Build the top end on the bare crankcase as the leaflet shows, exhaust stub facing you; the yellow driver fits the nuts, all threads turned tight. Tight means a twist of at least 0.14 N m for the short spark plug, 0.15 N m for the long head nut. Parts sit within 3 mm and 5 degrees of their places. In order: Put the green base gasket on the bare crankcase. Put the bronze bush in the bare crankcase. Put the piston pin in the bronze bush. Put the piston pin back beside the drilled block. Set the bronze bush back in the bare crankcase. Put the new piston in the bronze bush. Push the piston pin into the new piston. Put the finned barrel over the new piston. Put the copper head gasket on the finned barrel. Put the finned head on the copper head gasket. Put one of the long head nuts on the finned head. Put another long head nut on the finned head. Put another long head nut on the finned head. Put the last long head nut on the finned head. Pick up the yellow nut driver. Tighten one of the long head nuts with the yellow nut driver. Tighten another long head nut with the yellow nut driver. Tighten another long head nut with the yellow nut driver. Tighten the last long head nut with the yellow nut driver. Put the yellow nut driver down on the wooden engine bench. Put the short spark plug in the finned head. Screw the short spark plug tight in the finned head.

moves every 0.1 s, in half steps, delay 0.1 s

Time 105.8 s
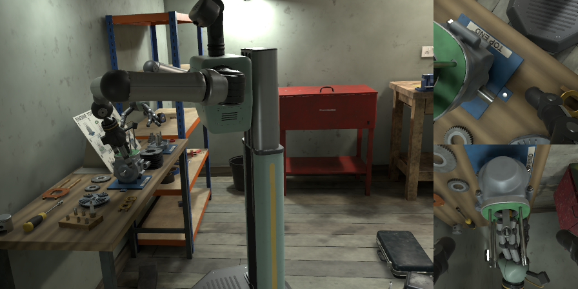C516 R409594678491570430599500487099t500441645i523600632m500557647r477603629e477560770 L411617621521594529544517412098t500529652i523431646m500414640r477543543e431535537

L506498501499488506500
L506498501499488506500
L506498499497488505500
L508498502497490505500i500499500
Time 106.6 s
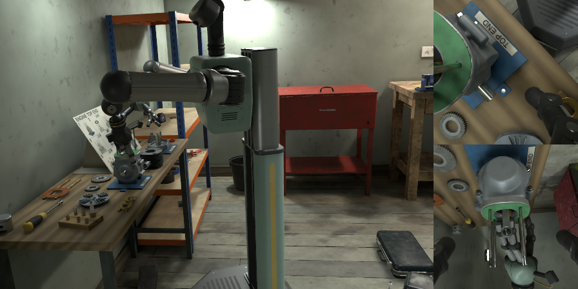C516 R409594678491570430599500487099t500441645i523600632m500557647r477603629e477560770 L413617622509596527557517420098t500529652i523431647m500414640r477543543e432535535

L500496500500504498500
L500496498501506496500
L498496498501506496500i500500499
L500498500503508497500
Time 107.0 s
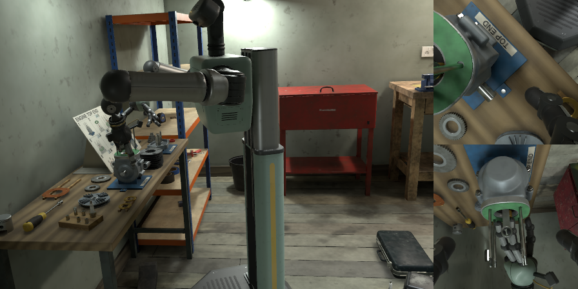C516 R409594678491570430599500487099t500441645i523600632m500557647r477603629e477560770 L412616622512595527555516418098t500529652i523432647m500414640r477543543e432535536

L498500500505510497500
L498502500503510495500i500499500
L498500500503508495500
L500500502503508495500
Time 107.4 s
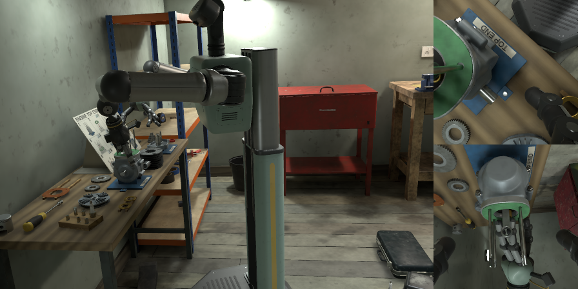C516 R409594678491570430599500487099t500441645i523600632m500557647r477603629e477560770 L412617623518594529549517415098t500529652i523431646m500414640r477543543e431535537

L500500502505508495500
L500500500505508495500
L498502500503508497500
L500500500502506498500
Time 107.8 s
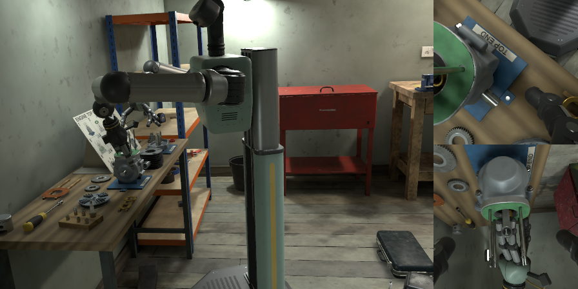C516 R409594678491570430599500487099t500441645i523600632m500557647r477603629e477560770 L411617623523593530545518412098t500529652i523431647m500414640r477543543e431536538

hold
L502498498500500500500
hold
hold
L503500497500502500500
